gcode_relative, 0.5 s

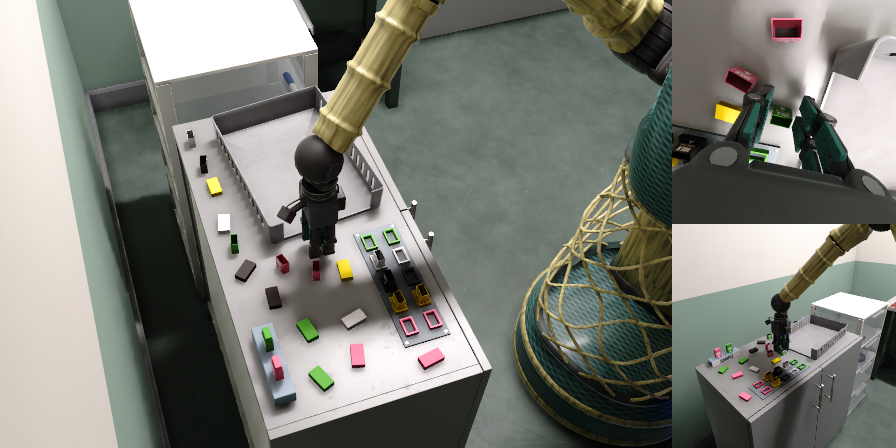R 795 -389 35, 1 0 -100, -38 -93 0, 36. Base. Camera 1398 350 1264, -41 -47 -78, -77 64 2

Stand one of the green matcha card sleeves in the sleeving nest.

G91 G1 X0.4 Y-0.6 Z-0.7 A0.0 B0.0 C0.0 S23.2
